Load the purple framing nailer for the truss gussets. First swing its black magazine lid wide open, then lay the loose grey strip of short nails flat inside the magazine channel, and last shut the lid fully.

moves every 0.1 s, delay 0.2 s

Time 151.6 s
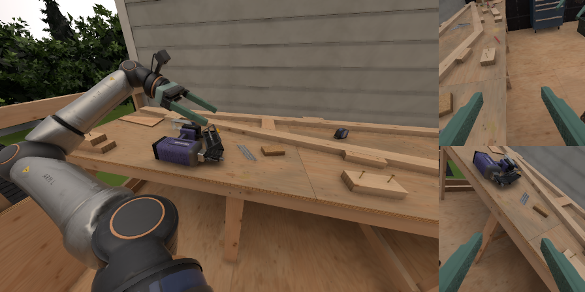C530 R586541267462543582578467553080e608574178 L500532351588543481476506403080e411543312

hold
L503502510500496500500
L509505525499490501500
L513508536498486501500
L514509543498483501500
L513510545498482501500
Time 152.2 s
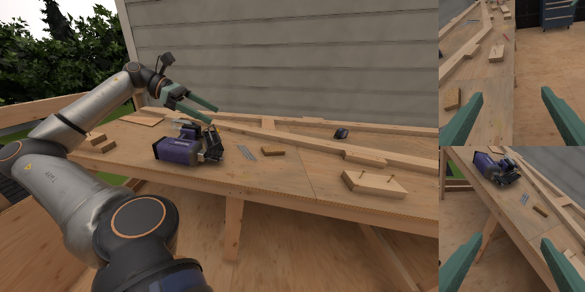C530 R586541267462543582578467553080e608574178 L502533358589544489485505401080e411542313

L512510545498481501500
L510510544498481501500
L508510544499481501500
L507510544499481501500
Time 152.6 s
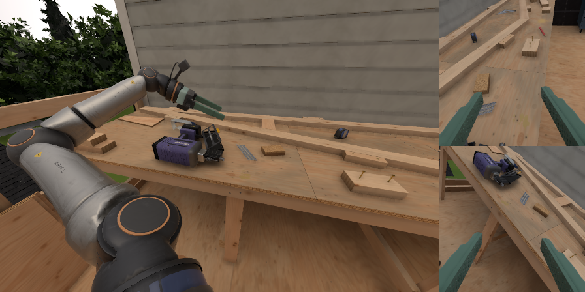C530 R586541267462543582578467553080e608574178 L508538377589545512512501401080e414537316

L505510542498481501500
L503511541498481501500
L501511540498482501500
L500511538498482501500
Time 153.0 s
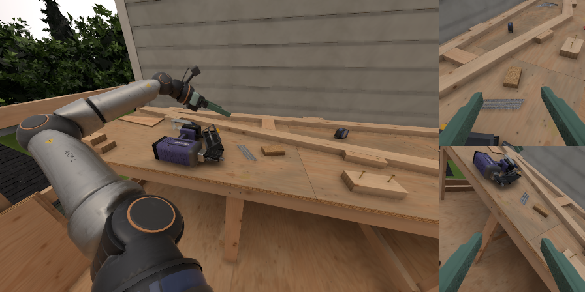C530 R586541267462543582578467553080e608574178 L510543396581547534539499408080e418532320

L499511536499481501500
L497511534499481501500
L496511532498481501500
L495511531498481502500
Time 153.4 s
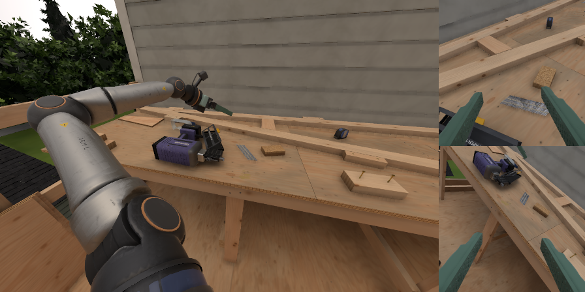C530 R586541267462543582578467553080e608574178 L510548413568550554563498422080e424524323

L494510528498482502500
L493511526498482501500
L493511524499481501500
L492512521499481501500
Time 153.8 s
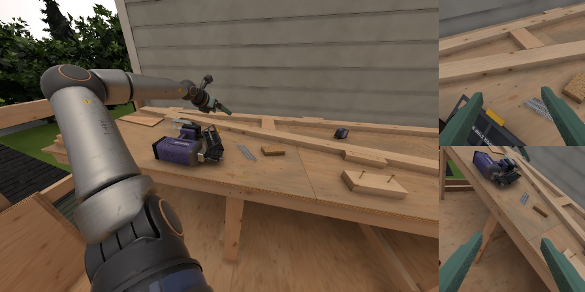C530 R586541267462543582578467553080e608574178 L507553426550553569582497443080e436511325

L491512518498482501500
L491511515498483501500
L493510512498485501500e545491502
L493509509499485501500e528499504
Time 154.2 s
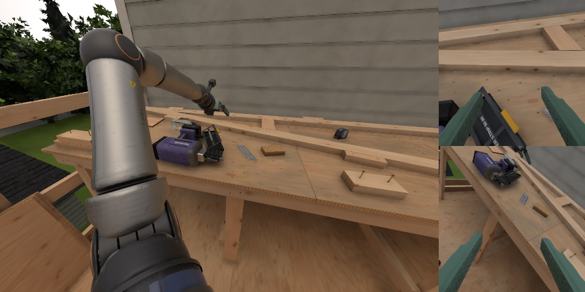C530 R586541267462543582578467553080e608574178 L504558435529556578594497467080e458498326

L492510508499484501500e517504507
L490510508499482500500e517506508
L490510505498481500500e518506508
L491511502498481501500e515507508
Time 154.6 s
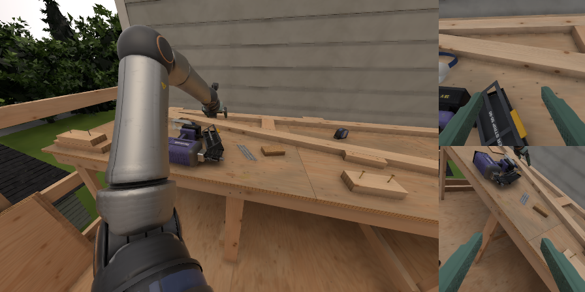C530 R586541267462543582578467553080e608574178 L501563439509558581599499490080e472497328

L493509501499484501500e509508509
L494508500499487500500e505508508
L496505499499493500500e502505505
hold
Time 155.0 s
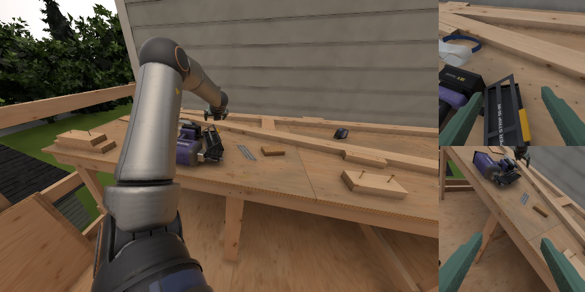C530 R586541267462543582578467553080e608574178 L497567440487560579599500516080e478500332

hold
L500517499500499500500e498506506
L500533497e496512512
L499541497e494516514
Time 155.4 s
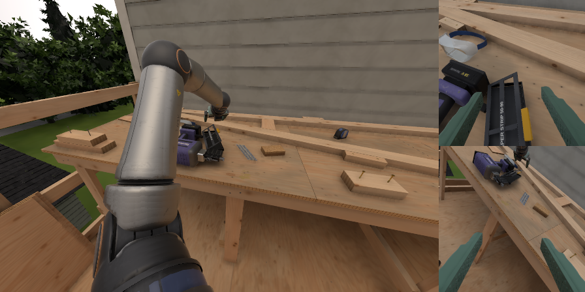C530 R586541267462543582578467553080e608574178 L496568440484560578598500520080e479501333

L499536496500499500500e490517514
L492519496e481512509
L485499496e473503501
L480484495e466499494
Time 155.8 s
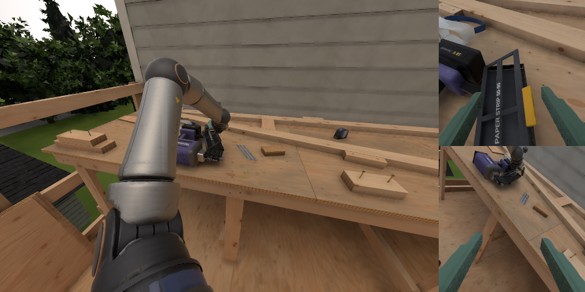C530 R586541267462543582578467553080e608574178 L495584438482560578598500522080e476508339

L477478495e467496490
L471480494e472492487
L466483493e476489484
L466488493e476493485
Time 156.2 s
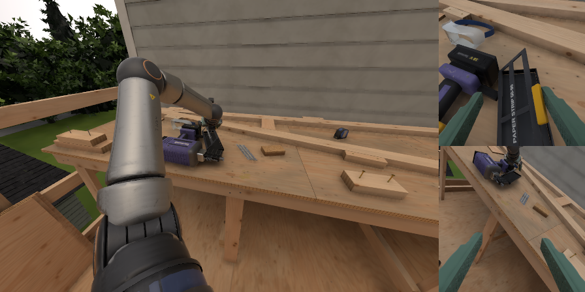C530 R586540267462543582578467553080e608574178 L487577436483560578598500521080e463507337

L466492493e470500486
L472496495e476503490
L480499496
L489500498
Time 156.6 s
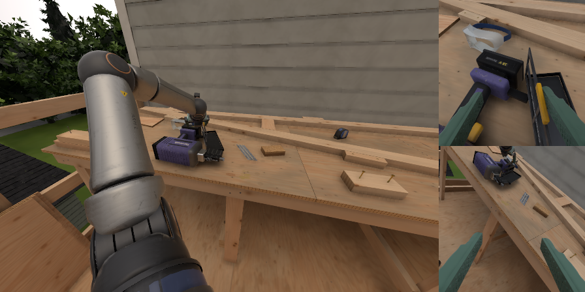C530 R586541267462543582578467553080e608574178 L473572433483560578598500521080e451505330

L496500499
hold
hold
L501485500
L507472499e495499496
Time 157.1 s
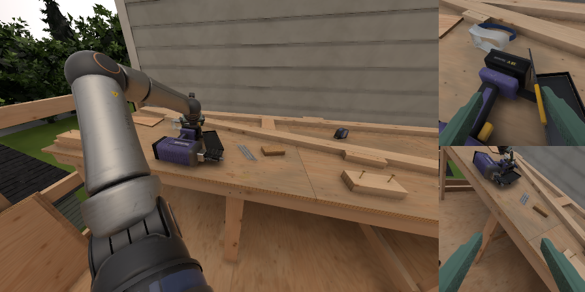C530 R586541267462543582578467553080e608574178 L469572432484560578598500521080e447505328

L523474495
L537488493499499500495
L545497492e517503513
L548501491500498500494e519506515
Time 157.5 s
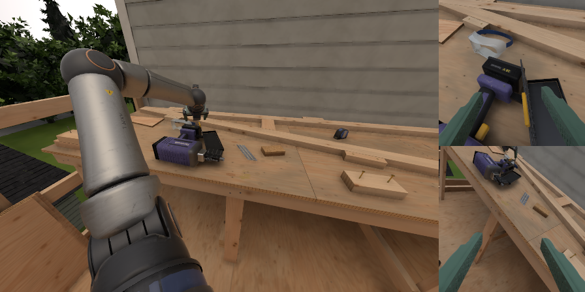C530 R586540267462543582578467553080e608574178 L476563431483560578598500522080e447505327

L546508491e527502514
L547513491500499500500e532501513
L545519491e529508516
L542523491500499499495e530511516
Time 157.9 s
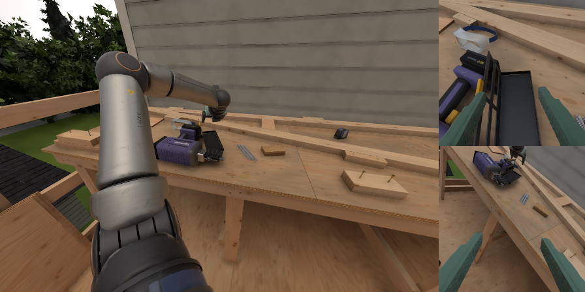C530 R586541267462543582578467553080e608574178 L496565427480560577597501524071e456505333

L541527492e534510513
L542529492500499500497e535515514
L541530492e532521516
L540531492e532523514
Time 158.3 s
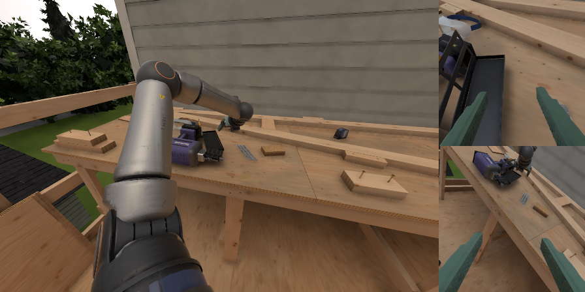C530 R586540267462543582578467553080e608574178 L514575423479560577597500526063e471509340

L538532492500500500500e532525511
L534532493e533523507
L527530494500500499500
L520526495500500499500
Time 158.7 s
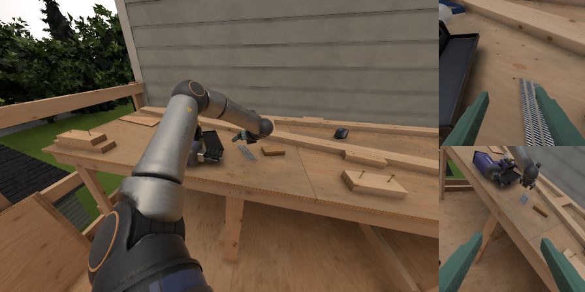C530 R586540267462543582578467553080e608574178 L531589420478561576596501528063e485518346

L511515498
L503505500
L500500500
hold
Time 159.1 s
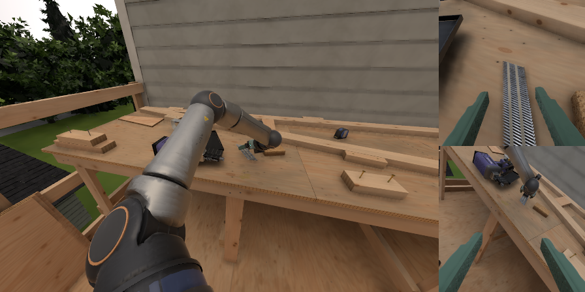C530 R586540267462543582578467553080e608574178 L538598419477561576596500528063e496525346

hold
hold
L500506505
L501513510
L501515508
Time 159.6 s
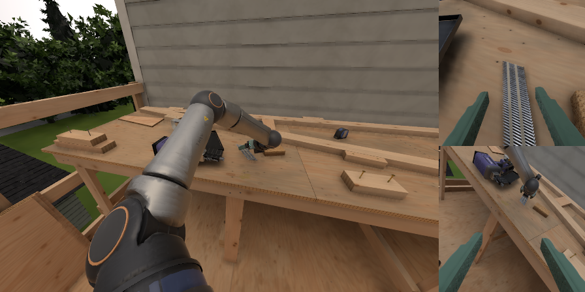C530 R586540267462543582578467553080e608574178 L538598419478561576596500528063e496525346

L501513503
L500509501
L500505501
L500502500
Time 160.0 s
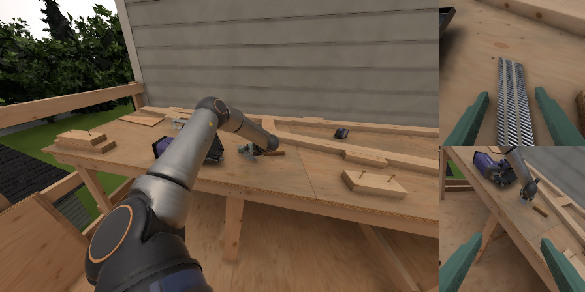C530 R586540267462543582578467553080e608574178 L538604422478561576596500528063e498529347

hold
L500500500500500500466
hold
hold
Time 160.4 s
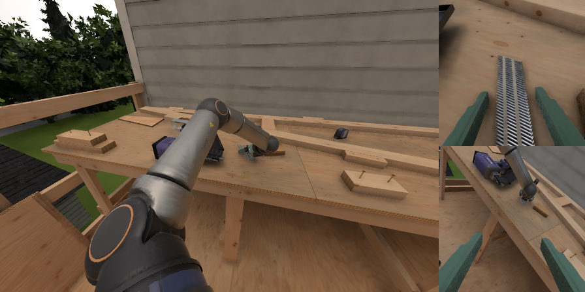C530 R586540267462543582578467553080e608574178 L538605422478561576596500528062e499529347

hold
hold
hold
hold
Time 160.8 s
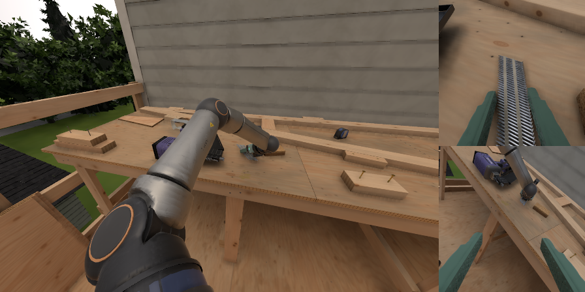C530 R586540267462543582578467553080e608574178 L538605422478561576596500528042e499529347

hold
L499484500
L497467500
L495456501
L492456502
L485462504500501500500
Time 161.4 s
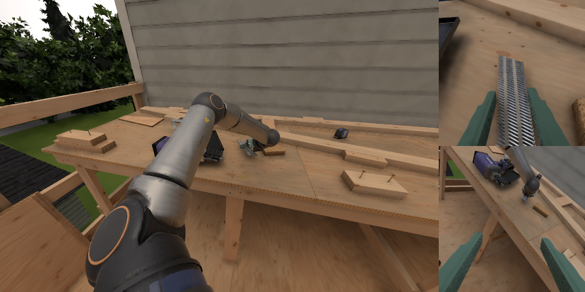C530 R586540267462543582578467553080e608574178 L538595422478561576596500528042e496526347

L478472506
L467483510501501500500
L460492513501502501500e458502504
L455498514500502500500
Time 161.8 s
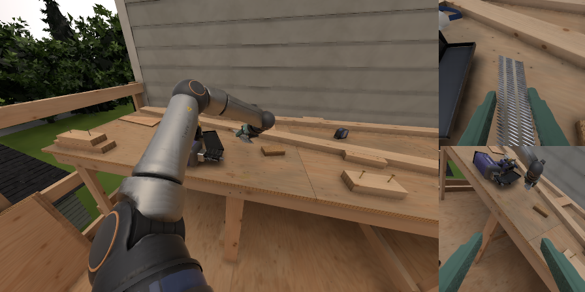C530 R586540267462543582578467553080e608574178 L530581424479561577596500526042e486518345

L453501515500502500500
L454503514500502500500
L455505513500502500500
L462510511
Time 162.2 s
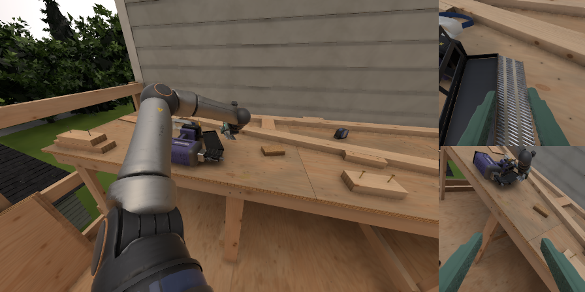C530 R586540267462543582578467553080e608574178 L510580430482560578597500523042e466521346

L472512508
L484508505
hold
hold
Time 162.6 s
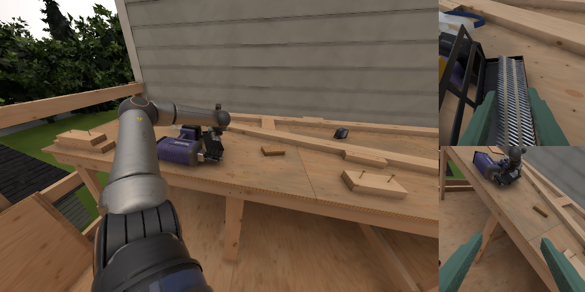C530 R586540267462543582578467553080e608574178 L495585434483561578598500521042e451529345

hold
hold
L496510500
L492520500
L494522500500501500500
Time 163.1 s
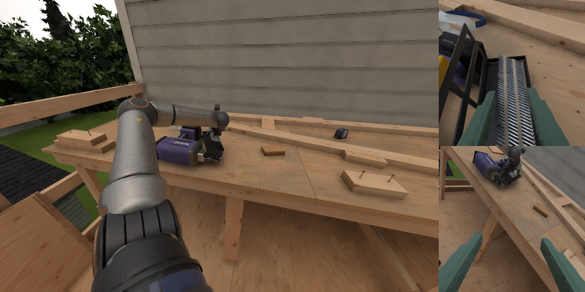C530 R586540267462543582578467553080e608574178 L495585434483561578598500521042e450529345

L497517500
L499511500
L500505500500500500510
hold
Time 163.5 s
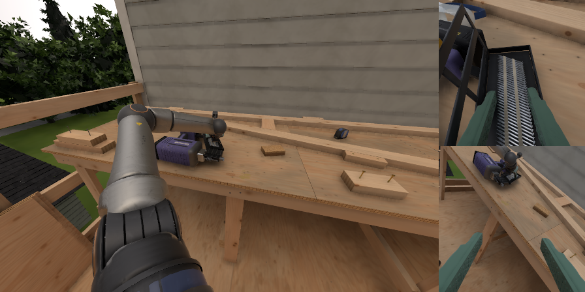C530 R586540267462543582578467553080e608574178 L492593434484560578598500521042e448534346

hold
L500501500
hold
hold
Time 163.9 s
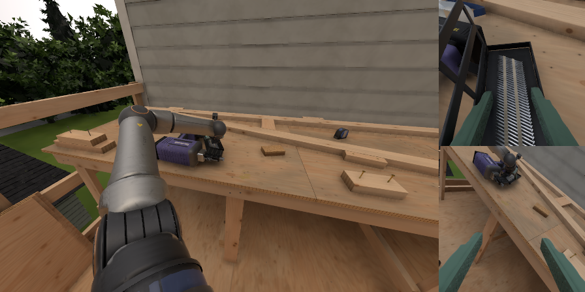C530 R586540267462543582578467553080e608574178 L492594434484560578598500521052e449534346

hold
L499483499
L499464499
L499451499
L498450499
L494453499
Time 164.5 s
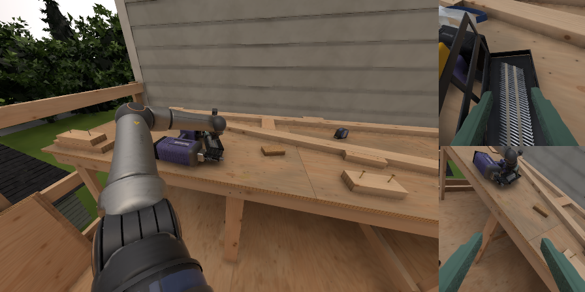C530 R586540267462543582578467553080e608574178 L492586434484560578598500520052e448531345

L487459498
L475476495
L466495493500499500500
L475514496
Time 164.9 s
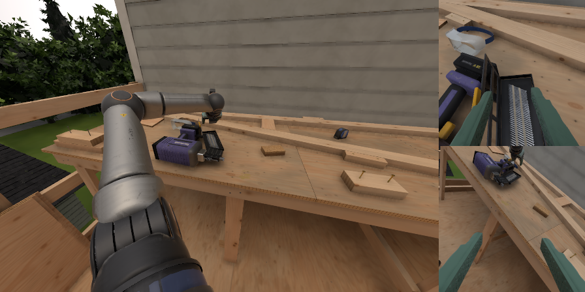C530 R586540267462543582578467553080e608574178 L490566434484560578598500520052e445524340

L491524499
L512517502500500501500
L526504505e517510516
L533501507e524508518
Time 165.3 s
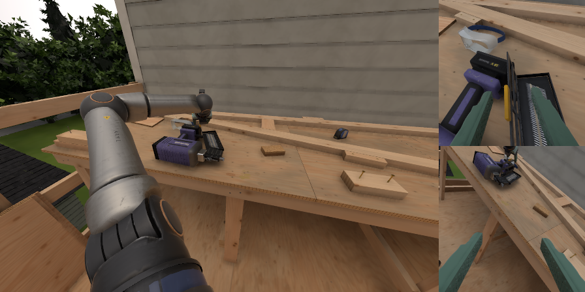C530 R586540267462543582578467553080e608574178 L480570432484560578598500521052e437525336

L536504507e529502516
L536510507e533494512
L538518507
L533525506
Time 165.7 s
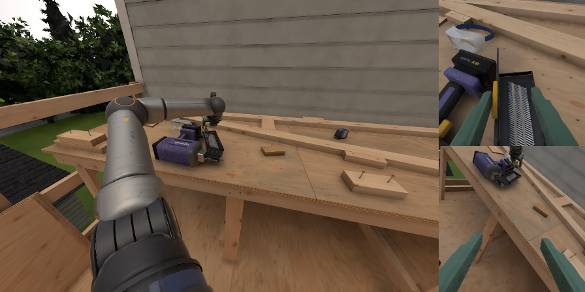C530 R586541267462543582578467553080e608574178 L493572434483560578598500521052e447528343

L526529505
L517528504
L510525502
L506521501
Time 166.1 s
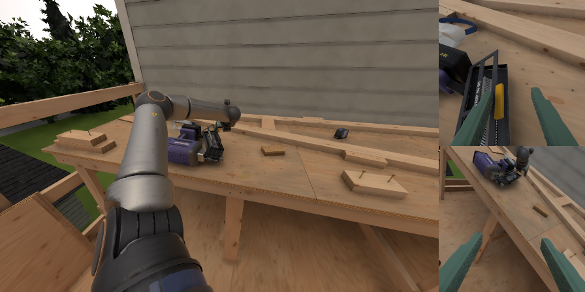C530 R586540267462543582578467553080e608574178 L506581437483560578598500522052e463525348

L504518500
L503516500
L501517501
L500517500
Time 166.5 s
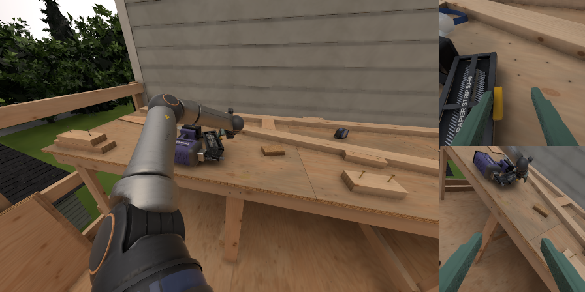C530 R586540267462543582578467553080e608574178 L509591438483560578598500521052e468528350

hold
hold
L496515500
L496506499
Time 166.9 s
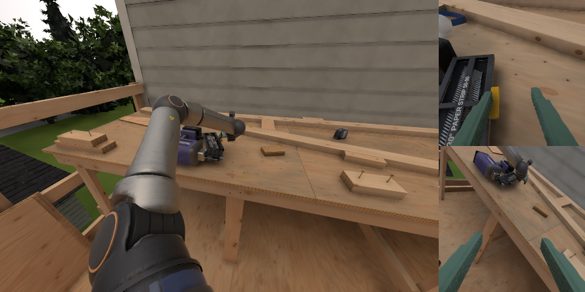C530 R586541267462542582578467553080e608574179 L511592439483558580598501521052e470528351

L496494497497500498508
L497478491498500498500
L498464483499500498519
L498459475
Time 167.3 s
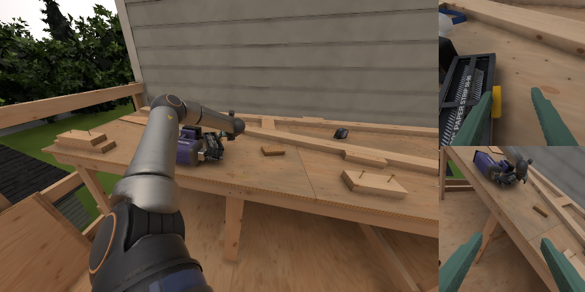C530 R586541267462543582578467553080e608574178 L510591437483559579598501521053e469527349

L497460473500499500511
L497464475
L498470479
L499484489
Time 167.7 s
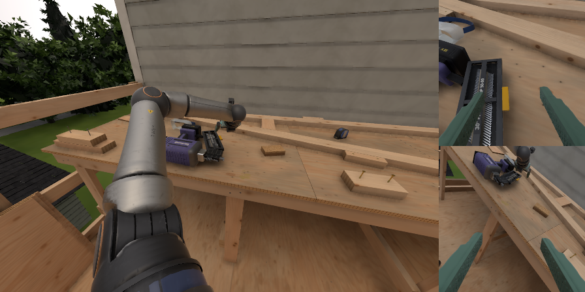C530 R586540267462543582578467553080e608574178 L510574428484560578598499521080e460522345

hold
hold
hold
L500500500
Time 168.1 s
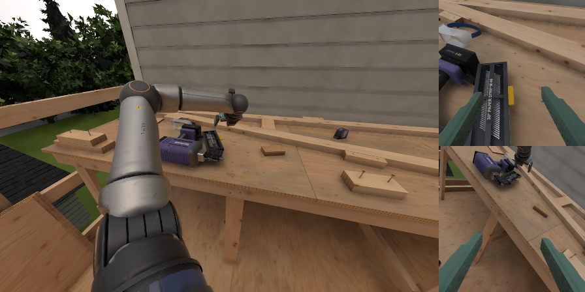C530 R586540267462543582578467553080e608574178 L509566423483560578598500521080e456519343

hold
hold
hold
hold
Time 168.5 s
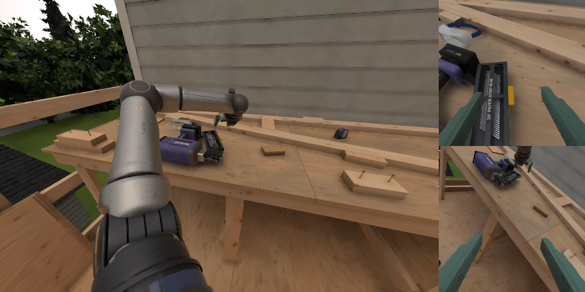C530 R586540267462543582578467553080e608574178 L509566423483560578598500521080e457519343

hold
hold
hold
hold
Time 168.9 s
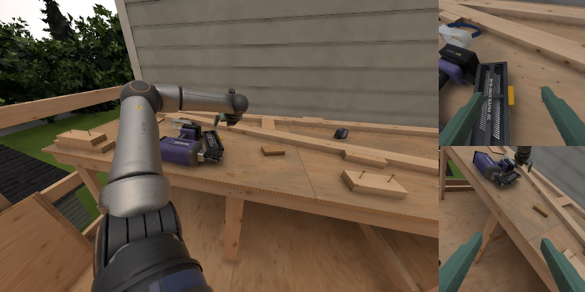C530 R586540267462543582578467553080e608574178 L509566423483560578598500521080e457519343

done
